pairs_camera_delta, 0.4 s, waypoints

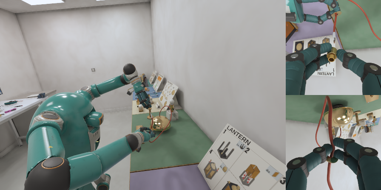R 39 218 766, 40 5 92, -90 -16 40, 0, tips 0 -10 147, 12 8 147, -12 7 147. L 33 59 741, 48 88 1, 31 -18 93, 7, tips 0 13 145, 12 -11 147, -12 -12 146. Base. Camera 643, -10 -95 -30

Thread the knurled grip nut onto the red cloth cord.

R: position x=+0 y=+0 z=+0 grip=-1 thumb thumb_x=+0 thumb_y=+10 thumb_z=-4 index index_x=+0 index_y=-7 index_z=-2 middle middle_x=+0 middle_y=-6 middle_z=-2 | L: position x=+3 y=+17 z=+6 rotation rx=-1.7 ry=+0.0 rz=+3.5 grip=-7 thumb thumb_x=+0 thumb_y=-6 thumb_z=-2 index index_x=+0 index_y=+4 index_z=-1 middle middle_x=+0 middle_y=+4 middle_z=-1
